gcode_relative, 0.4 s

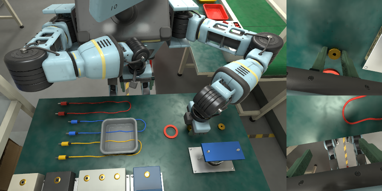R 305 33 47, 0 1 -100, 0 -100 -1, 110. L 502 230 15, 0 -1 -100, 100 -4 0, 33. Base. Camera 739 -3 644, -55 8 -83, 11 99 2

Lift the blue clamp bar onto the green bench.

T2 G91 G1 X-0.1 Y0.0 Z8.0 A0.0 B0.0 C0.0 S42.5
